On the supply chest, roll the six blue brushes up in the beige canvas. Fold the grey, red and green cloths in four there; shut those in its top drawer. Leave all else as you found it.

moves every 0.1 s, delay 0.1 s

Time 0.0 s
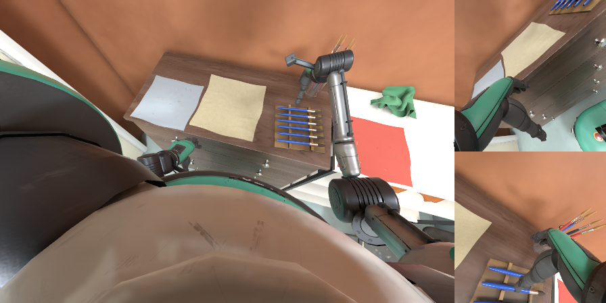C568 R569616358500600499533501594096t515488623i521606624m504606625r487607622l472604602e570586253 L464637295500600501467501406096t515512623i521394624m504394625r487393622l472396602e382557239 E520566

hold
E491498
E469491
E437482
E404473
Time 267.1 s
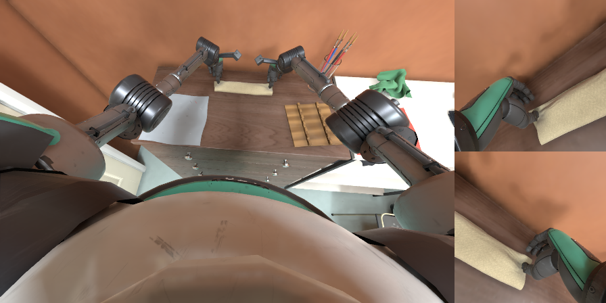C568 R548635390500600497506503600024t515527624i521566625m504566625r488566621l472569609e565562287 L487634400500600495491495400024t515473624i521434625m504433625r488433621l473431609e452566301 E509566

R501478498 L499480499502500500500
R501477497 L499479499502501499500
R502482497501498500500e516497497 L498482498
R502488495501496500500 L496486497
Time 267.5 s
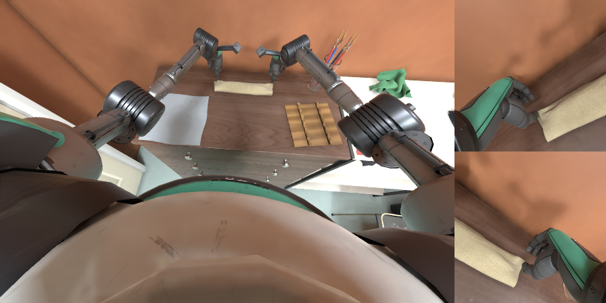C568 R549626390501600499506501600024t515527624i521566625m504566625r488566621l472569609e571563286 L487626400500600498491498400024t515473624i521434625m504433625r488433621l473431609e447569300 E509566

R504491490500494500500 L493490495500501500500
R505492484500493500500 L490491492501501500500
R507493478500493501500 L487491488e477509492
R508494475500493501500 L484492485
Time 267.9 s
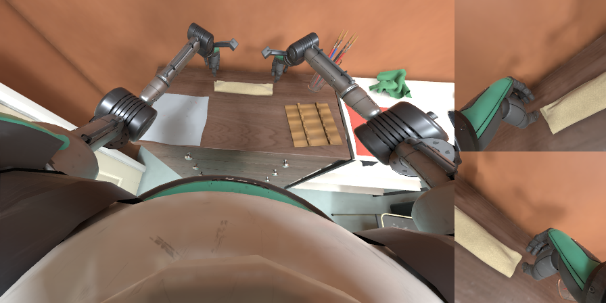C568 R551622384501600500497500600024t515527624i521566625m504566625r488566621l472569609e580564282 L483621397500600499490499401024t515473624i521434625m504433625r488433621l473431609e442572298 E509566

R509496471500494500500 L482494484500501500500
R509497470500494500500 L481496484
R508498474499495500500 L484498486
R506499481499496500500 L488499489500500500500
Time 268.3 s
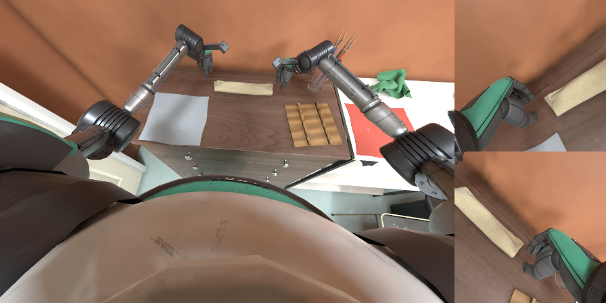C568 R555620372501600501488499599024t515527624i521566625m504566625r488566621l472569609e593567272 L475619390500600500489500401024t515473624i521434625m504433625r488433621l473431609e431576293 E509566

R504500490 L493500495
L497500499
hold
R499500500
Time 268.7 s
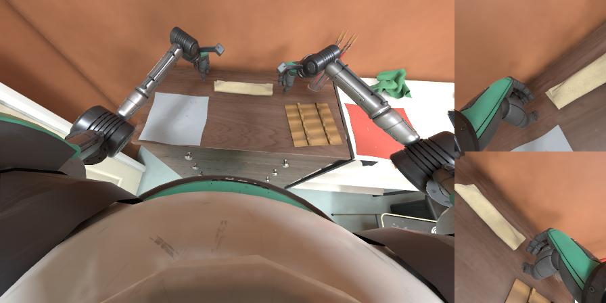C568 R556620368501600500485500599024t515527624i521566625m504566625r488566621l472569609e597567268 L473619388500600500489500401024t515473624i521434625m504433625r488433621l473431609e427577290 E509566

R498499499t500497500i500503500m500503500r500504500l500503500 L499500499t500503500i500497500m500497500r500497500l500497500
R491499497t500492500i500508500m500508500r500508500l500508500 L493500496t500508500i500492500m500492500r500492500l500492500
R483499495500501501500 L486500494
R474498493500503500500 L480500491
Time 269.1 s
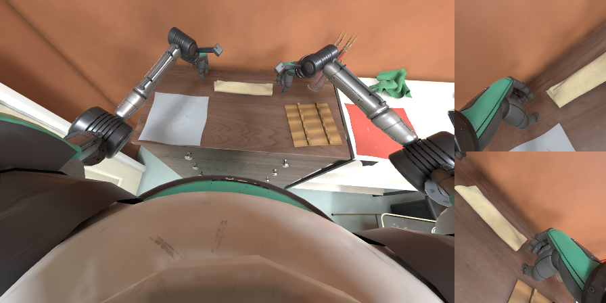C568 R553620368500600500485500599034t515522624i521571625m504572625r488572621l472574609e596567268 L471619387500600500489500401035t515478625i521428625m504428625r488428621l472426609e426577290 E509566

R469498491500504500500 L475500488
R464498490500503500500 L472499487
R463498489500503500500e486506506 L470499486
R462498489499504500500e485505507 L470500485
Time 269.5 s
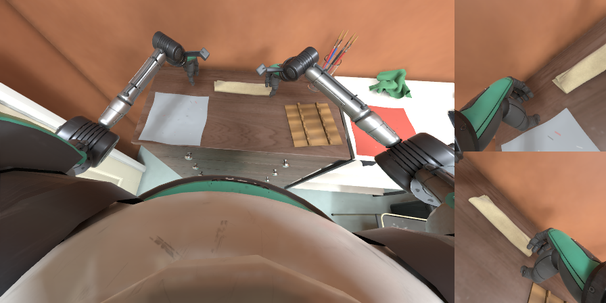C568 R540619364500600500490500600040t515519624i521574625m504574625r488574621l472577609e592570269 L460619382500600500489500401040t515481624i521426625m504426625r488425621l472423609e418578284 E509566

R462499489499504500500e482506508 L471500485
R461499489500504501500e480507507 L472500485
R462500489500504501500 L472500484
R462499489500504500500 L472500484
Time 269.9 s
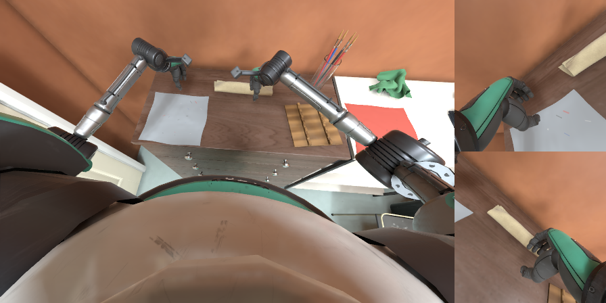C568 R523619359499600499497500600040t515519624i521574625m504574625r488574621l472577609e585573272 L447619375500600500489500401040t515481624i521426625m504425625r488425621l472423609e407578276 E509566

R462500488499503500500 L473500484
R463500488499503500500 L473500483
R463501489500503500500 L474501483
R463503489500503500500 L475503483
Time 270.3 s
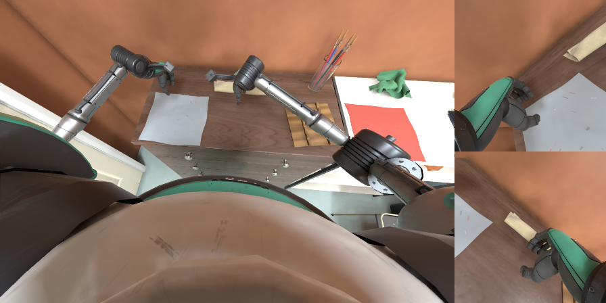C568 R507619354499600499502501600040t515519624i521574625m504574625r488574621l472577609e574576275 L436619368500600500489500401040t515481624i521426625m504425625r488425621l472423609e397575268 E509566

R463505488500503500500 L475505483
R463507488500502500500e473502504 L475507482
R463509488500502500500e473501504 L476509482e481484481
R465509489500502500500e472501502 L476510482
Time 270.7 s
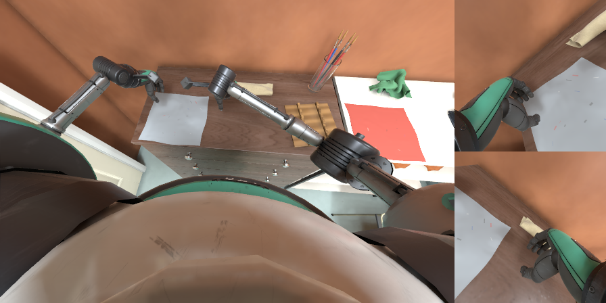C568 R491621349500600499506501600040t515519624i521574625m504574625r488574621l472577609e562578276 L425622360500600500489500401040t515481624i521426625m504425625r488425621l472423609e389570259 E509566

R466510489500502500500e474498503 L478511482
R470510490500502500500e479493506 L481510484
R475509492e483491507 L485509486
R481507494500501501500e487490507 L488507490
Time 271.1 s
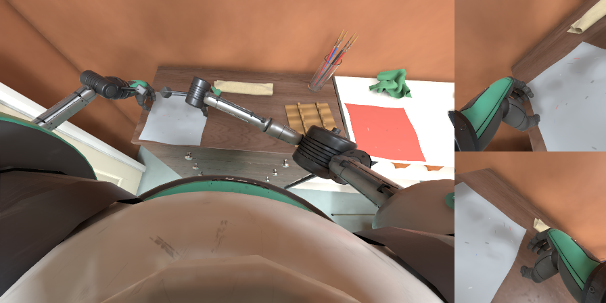C568 R476626344500600499509501600040t515519624i521574625m504574625r488574621l472577609e551576278 L416626353500600500489500401040t515481624i521426625m504425625r488425621l472423609e383563252 E509566

R486505495e490491507 L491506492
R492502497500501500500e494494505
R498501499
L500499500
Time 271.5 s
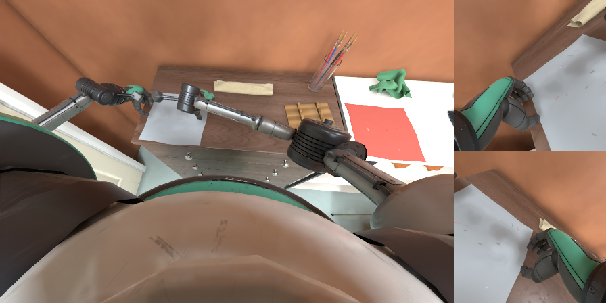C568 R471628342500600499511501599040t515519624i521574625m504574625r488574621l472577609e547573281 L413628350500600500489500401040t515481624i521426625m504425625r488425621l472423609e381560249 E509566

hold
R500500500
R500504500 L500504499
R499508500e499497502 L500507499
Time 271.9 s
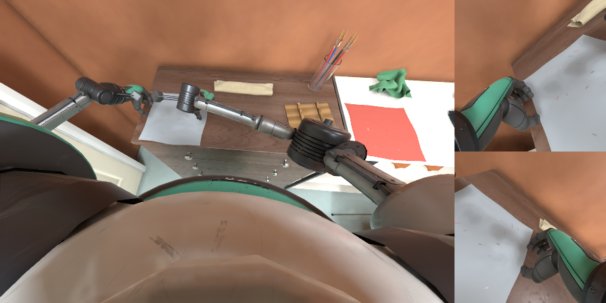C568 R471628342500600499511501599040t515519624i521574625m504574625r488574621l472577609e546573281 L413628350500600500489500401040t515481624i521426625m504425625r488425621l472423609e381560249 E509566

R499510501e499495503 L501509500
R500510501e498496502 L501510500
R500511501e497500500 L501511500
R500511501e496501499 L501510500
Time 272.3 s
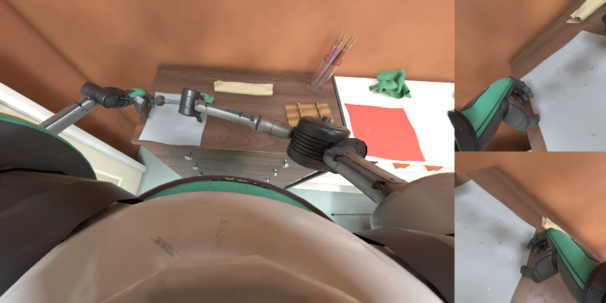C568 R471633343500600499511501599040t515519624i521574625m504574625r488574621l472577609e546572281 L413633350500600500489500401040t515481624i521426625m504425625r488425621l472423609e382563249 E509566

R499510500 L500508500
R500508500 L500506499
R500505500 L500504499
hold
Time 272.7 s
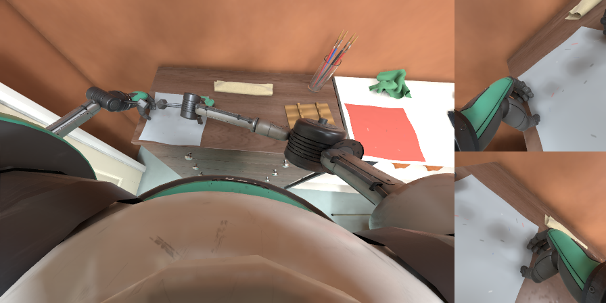C568 R471637343500600499511501599040t515519624i521574625m504574625r488574621l472577609e544572281 L413636350500600500489500401040t515481624i521426625m504425625r488425621l472423609e383565249 E509566

hold
R500500500499500500500
Lm501500500
R500499500
hold
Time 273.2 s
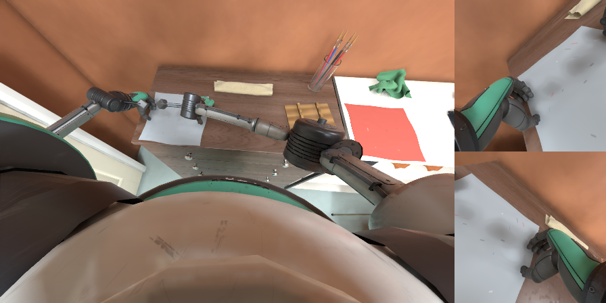C568 R471637343500600498511502599040t515519624i521574625m504574625r488574621l472577609e544572281 L413636350500600500489500401040t515481624i521426625m504426625r488425621l472423609e383565249 E509566

R500501500 L500501500
R500503500 L500503500
R500504500 L500504500
R500504500
L500504499m499500500
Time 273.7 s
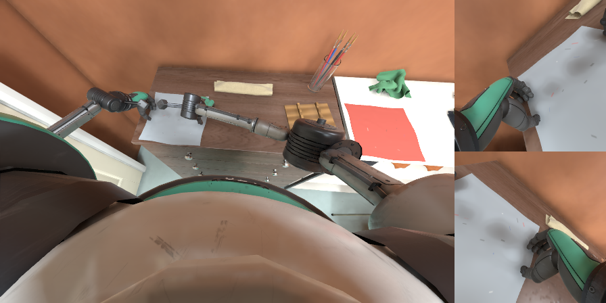C568 R470637343500600498511502599040t515519624i521574625m504574625r488574621l472577609e543572281 L413637351500600500489500401040t515481624i521426625m505426625r488425621l472423609e383565249 E509566

R500504499
Lt501499500m499499501
Lm500499501
Rm500500501 Li501499501
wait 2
Rt500505500i500496500m500496500r500495500l500495500 Lt500495500i500505500m500505500r500505500l500505500
Li500506500
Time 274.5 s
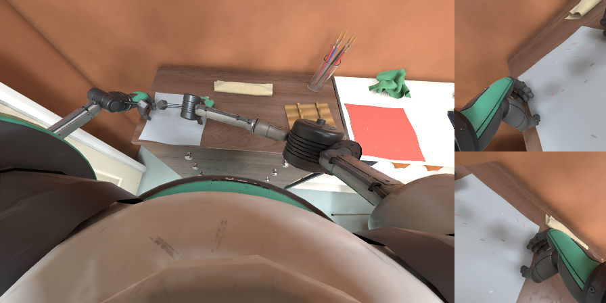C568 R470638343500600499511501599040t515519624i521574625m504574625r488574621l472577609e543572281 L413636351500600501489501401039t515481624i521426626m504426625r488425621l472423609e383565249 E509566

Ri500496500m500496500r500495500l500495500 Lt500495500i500506500m500505500r500505500l500505500
R501504500t500504500i500496500m500496500r500495500l500495500 L500504499t500495500i500506500m500505500r500505500l500505500
Ri500496500m500496500l500495500 Li500507500m500505500r500505500l500505500
Rt500504500i500496500m500496500r500496500l501495500 Lt500495500i500507500m500505500r500505500l500505500
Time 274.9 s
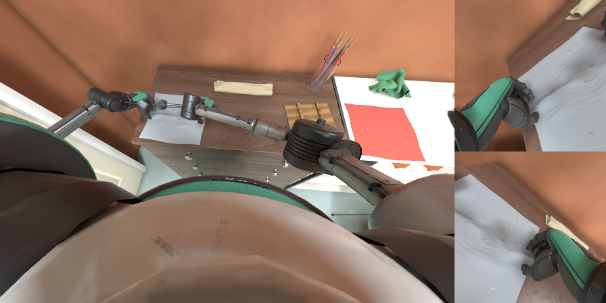C568 R470638343499600499510501599030t515524624i521570625m504569625r488567621l472569609e543572281 L413636351500600501489501401027t515475625i521433626m504433625r488433621l472430609e383565249 E509566

Rt500504500i500496500m500496500r500495500l501494500 Lt500495500i500507500m500505500r500505500l500505500
R501503500t500504500i500496500m500496500l500494500 Lt500495500i500507500m500505500r500505500l500505500
Rt500505500i500496500m500496500r500495500l500495500 Lt500495500i500508499m500505500r500505500l500505500
R501504500t500505500i500496500m500496500r500495500l500495500 Lt500495500i500508499m500505500r500505500l500505500
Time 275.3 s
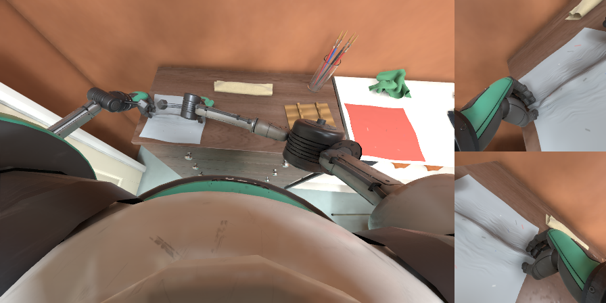C568 R470637343499600498510502599022t515527624i521565625m504564625r488562621l472562609e543572281 L413636351500600501489501401015t515470625i521440626m504439625r488439621l472437609e383565249 E509566

Rt500505500i500496500m500496500r500495500l500494500 Lt500494500i500507500m500505500r500505500l500505500
Rt500505500i500496500m500496500r500495500l500494500 Lt500494500i500506500m500505500r500505500l500505500
Rt500506500i500496500m500496500r500495500l500494500 Lt500494500i500507499m500505500r500505500l500505500
Rt500506499i500496500m500496500r500495500l500494500 Lt500493499i500506498m500505500r500505500l500505500
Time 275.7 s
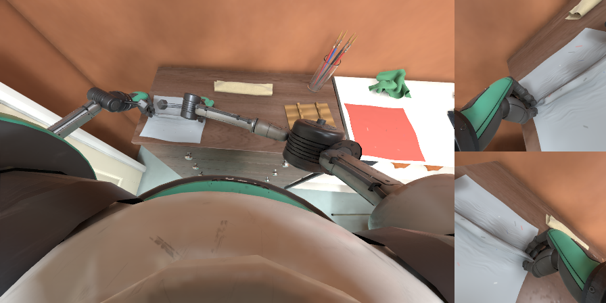C568 R470637343499600498510502599013t515532625i521560625m504559625r488555622l472555610e543573281 L413636351500600501489501401004t515465625i521448626m504445626r488445622l472443609e383565249 E509566

Rt500506499i500496500m500496500r500495500l500495500 Lt500497499m500506500r500505500l501505500
Rt500506500i500495500m500496500r500495500 Li499502499m500506499r500505500l501505500
Ri500496500m500496500r500495500 L499504499t501491498i499503499m500501499r500504500
Rt500505500i500495500m500496500 Lt501486496i499505498m500501498
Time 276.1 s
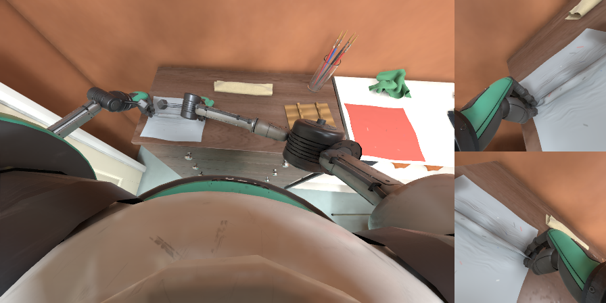C568 R470637343499600498510502599003t515537625i521556626m504555625r488549622l472549610e543572281 L413636351500600500489500401001t515466625i521449626m504450626r488451622l473450609e383565249 E509566

Ri500494500m500495500 Lt501484495i499507497l500501500
Rt500502499i500493499m500495500 Lm501503498
Ri500498499m500494500
R501504500t501509498i500495498m500499499
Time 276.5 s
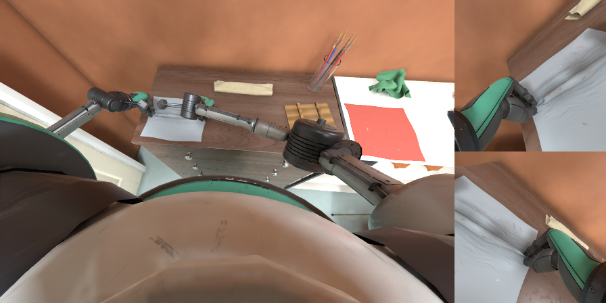C568 R470637343499600498510502599000t515537625i521552626m504550626r488547622l472549610e543572281 L413636350500600500489500401000t515463625i521448626m504448625r488453622l473451609e383565249 E509566

Rt501514496i499494497m500499498 L499504500m500503499
Rt501517495i499494498m501499498
hold
hold
hold
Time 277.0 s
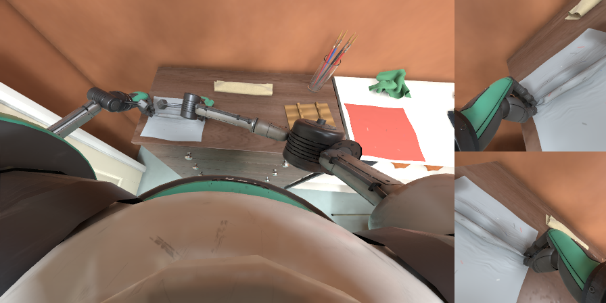C568 R470637343499600498510502599000t515538625i521551626m504550625r488547622l472549610e543572281 L413636351500600500489500401000t515463625i521448626m504448625r488453622l473451609e383565249 E509566

Rm500497499
R501505500
hold
R501504500
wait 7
R501498501 L499498500
R501490501501500499500e505495506 L498491500
R501482500e508489510 L498483501
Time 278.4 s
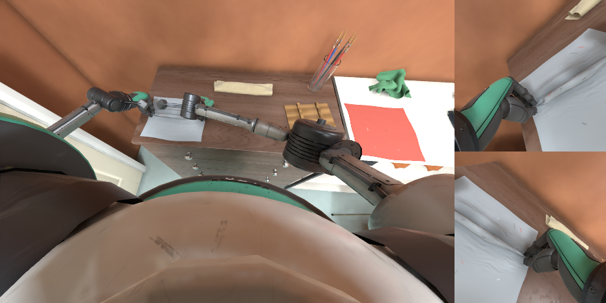C568 R470637343499600498510502599000t515538625i521552626m504550625r488547622l472549610e544572281 L413636350500600500489500401000t515463625i521448626m504449625r488453622l473451609e383565249 E509566

R502476500e508489510 L500476501
R502472499501501500500e507490508 L500471501
R502470499e507490507 L500470499
R502467500e508483511 L501467500i500509497
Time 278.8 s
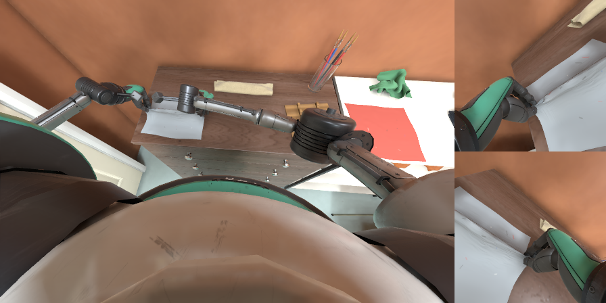C568 R471627343500600500511500599000t515539625i521552626m504550625r488547622l472549610e547568284 L413626350500600500489500401000t515463625i521448626m504449625r488453622l473451609e380559248 E509566

R503467501e508481513 L502467501
R503469501e507484510 L502469501
R504472501e507485509 L504472501
R509476502e510487507 L509476501
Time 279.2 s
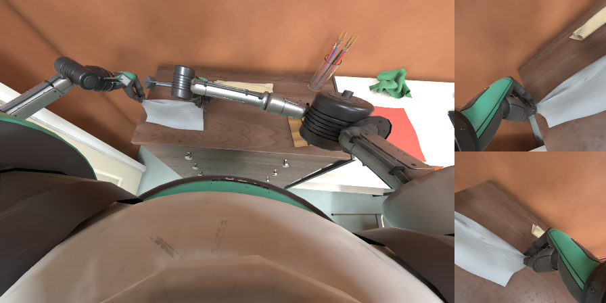C568 R472613343500600500511500599000t515539625i521552626m504550625r488547622l472549610e550561289 L414612351500600500489500401000t515461624i522447626m504449625r488453622l473451609e377552249 E509566

R515480502e515491504 L514480502
R522482504 L522482504
R529484505 L528484506
R533488506 L532488507
